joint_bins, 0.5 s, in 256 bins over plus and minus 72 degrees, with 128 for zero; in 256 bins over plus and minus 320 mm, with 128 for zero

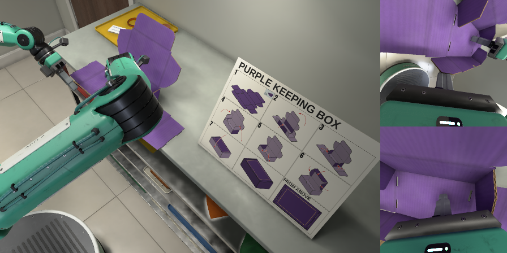R joints 109 13 -125 89 -74 46 -133, 639 6 17, 18 21 -96, 37 -92 -13, 0. L joints 69 66 -79 118 106 -46 45, 516 189 37, 15 -71 -69, 4 -69 72, 0. Torso joints 533. Base. Camera 267 -669 802, 43 45 -78, 72 -69 0

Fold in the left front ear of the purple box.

128 128 128 129 128 128 129 0 138 104 125 101 135 108 125 0 128 128 128 128
